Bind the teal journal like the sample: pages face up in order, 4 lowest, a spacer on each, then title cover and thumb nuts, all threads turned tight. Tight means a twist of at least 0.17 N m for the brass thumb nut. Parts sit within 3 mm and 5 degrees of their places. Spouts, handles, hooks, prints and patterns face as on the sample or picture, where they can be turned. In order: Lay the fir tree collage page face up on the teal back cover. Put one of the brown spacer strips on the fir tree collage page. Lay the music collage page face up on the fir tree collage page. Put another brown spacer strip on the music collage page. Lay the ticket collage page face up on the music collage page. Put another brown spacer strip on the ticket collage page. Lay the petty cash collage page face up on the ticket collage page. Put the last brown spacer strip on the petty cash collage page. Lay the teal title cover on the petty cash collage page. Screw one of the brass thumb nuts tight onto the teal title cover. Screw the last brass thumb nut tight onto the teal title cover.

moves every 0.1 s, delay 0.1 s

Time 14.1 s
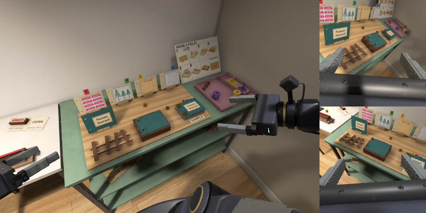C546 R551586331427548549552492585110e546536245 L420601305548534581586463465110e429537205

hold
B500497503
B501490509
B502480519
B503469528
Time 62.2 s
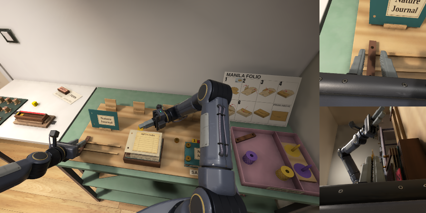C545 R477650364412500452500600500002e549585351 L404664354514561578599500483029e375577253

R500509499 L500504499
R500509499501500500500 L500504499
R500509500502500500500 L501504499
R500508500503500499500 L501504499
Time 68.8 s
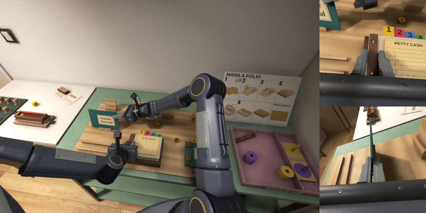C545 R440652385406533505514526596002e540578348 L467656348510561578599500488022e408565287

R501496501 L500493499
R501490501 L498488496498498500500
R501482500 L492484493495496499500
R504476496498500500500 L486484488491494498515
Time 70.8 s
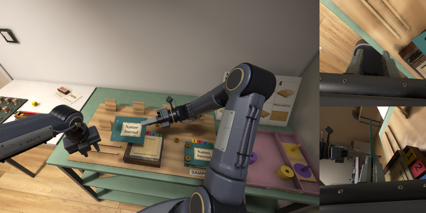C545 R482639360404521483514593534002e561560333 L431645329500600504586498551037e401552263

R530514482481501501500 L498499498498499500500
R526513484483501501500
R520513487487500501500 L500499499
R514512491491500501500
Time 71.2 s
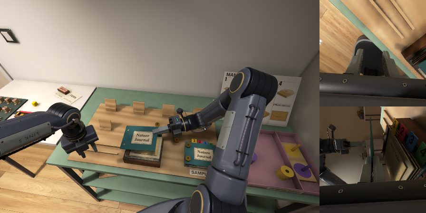C545 R495645352403514479513599506002e565565335 L429645328500600500585500553037e400553264

R507510495
R502506498499500500500
hold
hold
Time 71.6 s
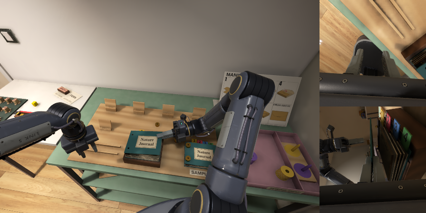C545 R498649350403511478512599498002e567569337 L429644328500600500585500553037e400553263

hold
hold
hold
L499500499
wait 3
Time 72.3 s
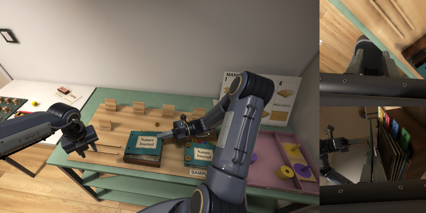C545 R498649350403512478512599498002e567569337 L429645328500600500585500553037e400553263

R499500499
R499501499
R499503499
R499505499
R499505499
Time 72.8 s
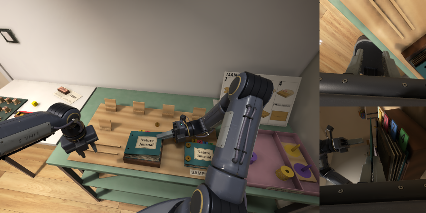C545 R498650350403512478512599498002e567570338 L429645328500600500585500553037e400553263

R499504499
R500502499500500498500
hold
hold
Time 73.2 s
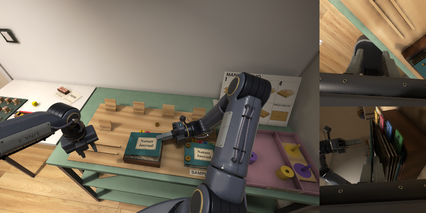C545 R498652350403513478514599498002e566571339 L429645328500600500585500553037e400553263

hold
R499499498500500500511
hold
R500499499
hold
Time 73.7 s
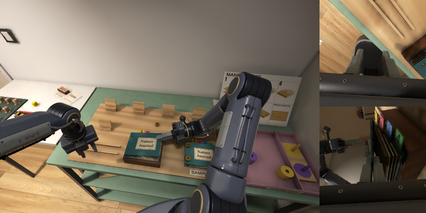C545 R498652350403513478514599498003e566570338 L429645328500600500585500553037e400553263

R501500499500500499500
R502501499499500496500
R506501498499500493500
R514501497499500488500
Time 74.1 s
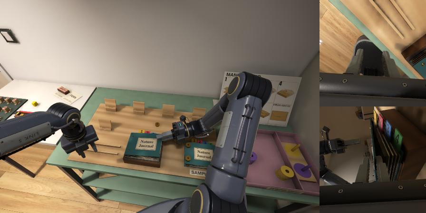C545 R498652350404515478516599497013e566570338 L429645328500600500585500553037e400553263

R522499496498500484500
R525495496498500484500
R522490496498499487500
R514492497499499492500
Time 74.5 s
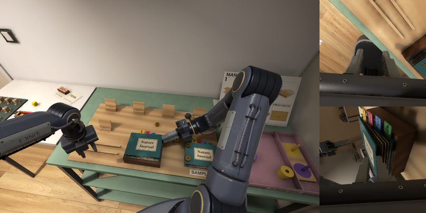C545 R506652349408533478535593495013e565560331 L429645328500600500585500553037e400553263

R506495498500500496500
R502498499500500499500
hold
hold
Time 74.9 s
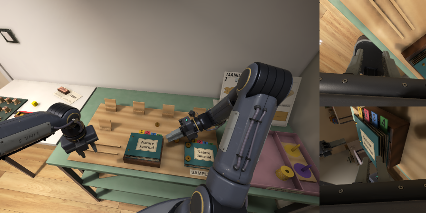C545 R510650349411540477543590494013e564556327 L429645329500600500585500553037e400553264

hold
R500497499501500500524 L500498499501501500500
R500494499502499500500 L500496499501503500500
R500493499506496501500 L500493499502505500500
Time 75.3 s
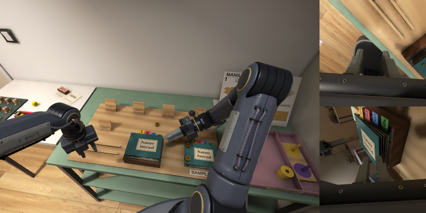C545 R510649349411540477543590495013e564556326 L429644329500600501585499552037e400553263

R500494499510493501500 L500492499503506500500
R501497500514491501500 L500491500504508500500
R501500500516489501500 L501491500504509501476
R501502500516488502500 L503494500504508501500
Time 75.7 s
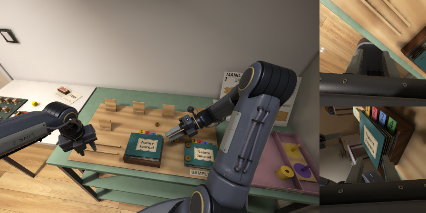C545 R511647349414543474541590514037e564554325 L429641329500600505590497543037e400551261

R501503499516488502500 L505497500503508501500
R502503500517489502500 L507499500503508501500
R502502500517489501500 L509501500504508501500
R502502500517489501500 L510502500504508501500
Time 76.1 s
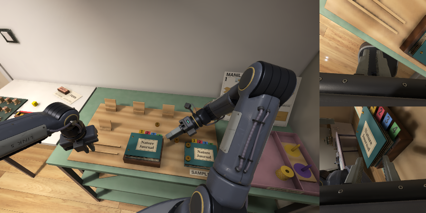C545 R511649349417548471534585541037e564555325 L432640329500600510595497532013e400550259

R501502500516489501500 L509501500504508502500
R501502500516489502500 L510501500504508502500
R502502500517488502500 L509501500504508502500
R502503501517489502500 L509501500503508501500
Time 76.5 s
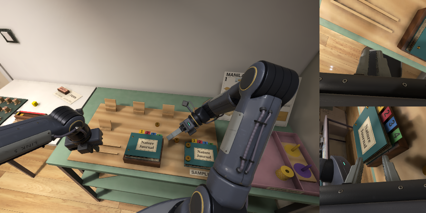C545 R512650350421552469525574562037e564554324 L435641330499599515598498522013e401550259

R501503501517489501500 L509501500504509501500
R501502500516489501500 L510502500504508501500
R501502500516489501500 L510501500504508502500
R502502501516489502500 L510501500504508502500
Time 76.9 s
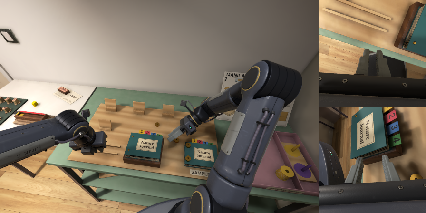C545 R512651350425559470509554583037e565553323 L440642330499598521600499508013e402550259

R502502501516489502500 L509501500504508501500
R501502501517488501500 L509502500503508501500
R501502501517488501500 L509501500503508502500
R501502501516489502500 L510501500504508502500
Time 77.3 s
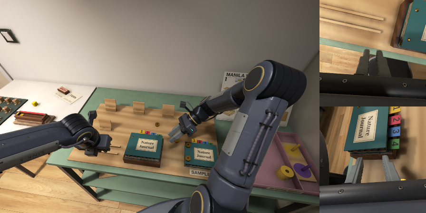C545 R513652351428564473493533594037e565552322 L444643331499597526600502497013e402549260

R502502501516489502500 L510501500504508501500
R501502501517489501500 L509501500504508501500
R501502501517489501500 L509502500504508501500
R501502501516489501500 L510502500504509502500
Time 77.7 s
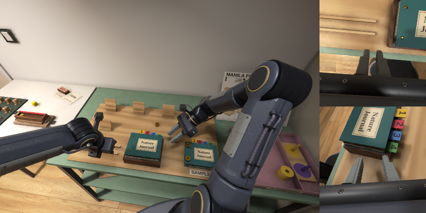C545 R514654352431569477477509597037e566551320 L448643331500595531599504485013e403549261

R501502501516488502500 L510501500503508502500e499503505
R501502501515487502500 L510501500503508502500
R501502501514486501500 L509501500504508503500
R502502500513485500500 L509501500504508503500
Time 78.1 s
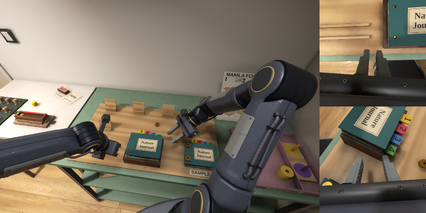C545 R514655353433571481462490592037e567551318 L452644332502594535596508475013e403550262

R502502500512485500500 L509501500504507503500
R502502500511484500500 L509501500504507504500
R501502500511483500500 L509501500504507504500
R501502500511483500500 L509501500504507504500
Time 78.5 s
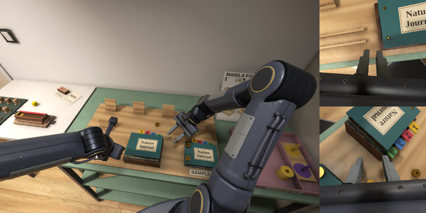C545 R515656354438575478441473576037e567551319 L456645332501591541592516464013e406549264

R501502500511483500500 L509502500504507504500
R502502500511483500500 L510501500504507504500
R502502500511484500500 L510501500504507504500
R502502500511484500500 L509501500504508504500
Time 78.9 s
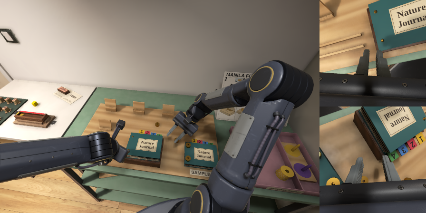C545 R515657354443578476426463556037e567552320 L459645333500589545587522457013e408549267

R502502500511484500500 L509501500504508503500
R501502500511483500500 L509501500503507503500
R501501500511484500500 L509501500503506504500
R501500500507490500500 L505500499502504503500
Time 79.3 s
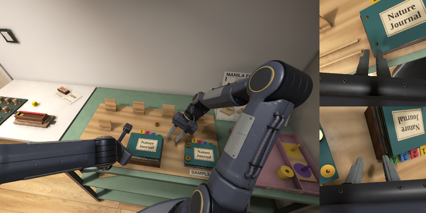C545 R516658355449583476415455527037e567552320 L464646333501586550580530448013e410549269

hold
hold
hold
R500501500504494500500 L504500500502503501500
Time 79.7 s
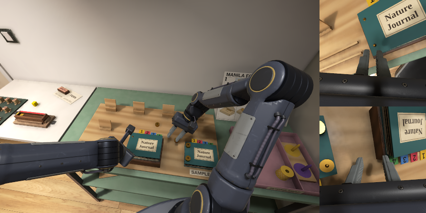C545 R517658355450584476413454520037e567551320 L465646333500586551578532446013e411549270

R501502500509487501500 L508501500504506503500
R502502501511483501500 L510502500504507504500
R502502500511483500500 L509501500504507504500
R501502501512483500500 L509501500504508504500
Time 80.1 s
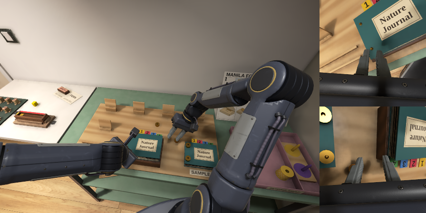C545 R517659355454586478412452498037e567552320 L468647334501583555572538442013e413549272

R501501501512484500500 L509501500504508504500
R502501501511484500500 L510501500503507503500
R502502501511484500500 L509501499503507504500
R501502501511483500500 L509501499504507504500
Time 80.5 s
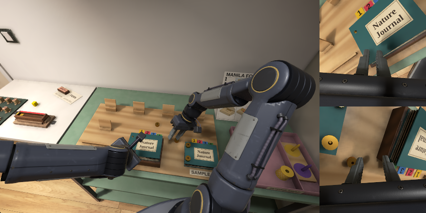C545 R518660356459589482416455470037e567551319 L472648334503581559563544437013e415550275

R501501501512483500500 L509501500504506505500
R501501501511484500500 L509501500504506505500
R501502502511484500500 L510500500504506506500
R501502501510483500500 L509500500504506506500
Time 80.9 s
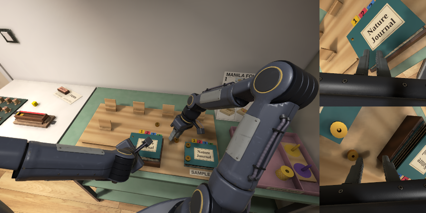C545 R518661357462592487427462444037e568551318 L476648335503577563553553434013e419551278

R502502501509482500500 L509501500504506506500
R501501500507482499500 L508501500504506505500
R501501500506481498500 L509501500504506506500
R501501500505481498500 L509501500504505506500
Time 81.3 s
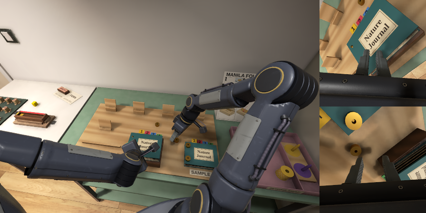C545 R519662358466593489445470422037e568551318 L480649335502574568543560433013e423552282

R502502500504480499500 L509501500504505506500
R502502500504480499500 L509500500504506505500
R502502499504481498500 L509501499504506506500
R501501500505481498500 L509501499504506506500
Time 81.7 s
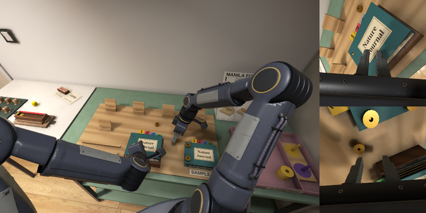C545 R520663358472595485469477408037e568553320 L484649336501570571532567433013e428553285

R501501500505481498500 L509501500504506506500
R502501500504481498500 L509500500504506505500
R502501500504481498500 L509500500504506505500
R501502501504480499500 L509501499504506506500
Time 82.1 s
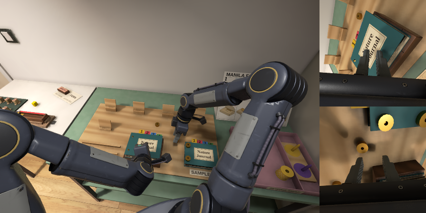C545 R521664359478596485492482402037e568554322 L487650336502566575521573435013e433554288

R501502500504481499500 L509501500504505506500
R502501500505481498500 L509501500504505506500
R502501500505481498500 L509501499504506506500
R501501501505480498500 L509501499504506505500
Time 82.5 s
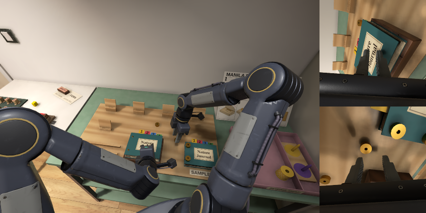C545 R522665359485598486523489403037e567555323 L492651336502562579508578438013e438555290

R501502501504480498500 L509501499504506505500
R501502501504481498500e502504504 L507501500503504504500
R502501501505481499500 L505502499502503503500
R502501501505481499500 L502503499
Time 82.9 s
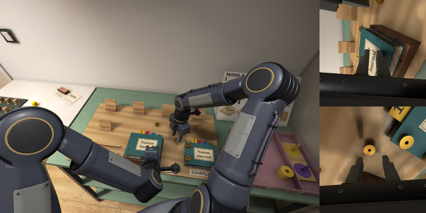C545 R522666360491599488550494413037e567556325 L496651337504558581498581442013e443557292

R502501501505481498500 L500503499
R501501501504481498500 L499503499
R501501501504480498500 L499503499
R501501501504480498500
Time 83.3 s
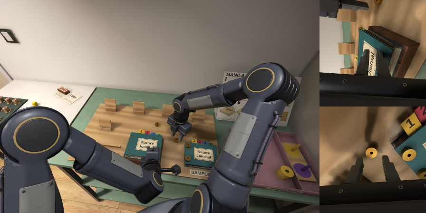C545 R523667361496600493572498430037e567556325 L496653337505558582497582442012e445558293

R501501501505481499500 L499503499e498504504
R501501502504483499500 L499504499
R501501501503486499500
R500501500502491499500 L499504499
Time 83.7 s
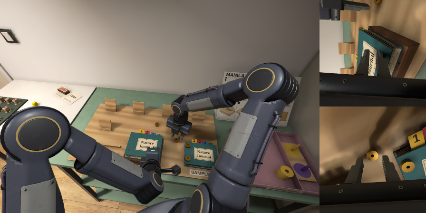C545 R524668362500600498588499452037e567556325 L496653337505557582497582443012e444559294

R500500499502495499500
L499504499
hold
hold
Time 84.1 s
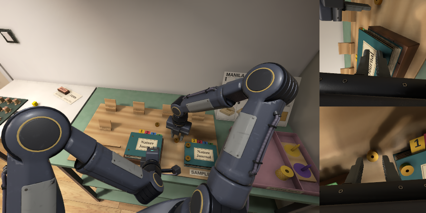C545 R524668362500600500591500458037e567556325 L496653337505557582497582443012e444559294

R499500500500498500500
R499501500500495500500
R499504499500492500500
R500507499500490500500
R500510499500493500500
